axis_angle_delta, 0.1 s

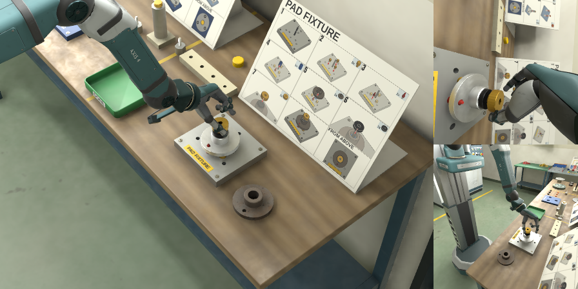R 723 4 99, 43 -47 -77, 74 68 0, 38, tips 16 7 125, 15 76 126, 6 43 74. Camera 113 -961 1320, 34 56 -75, 85 -52 -1

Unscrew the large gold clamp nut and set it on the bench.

position: -0.5 -1.9 0.0; rotation: -0.17 -0.27 -0.95 1.6; gripper: 2.2; thumb: -0.3 1.7 -0.1; index: 0.0 0.0 0.0; middle: 0.0 0.0 0.0
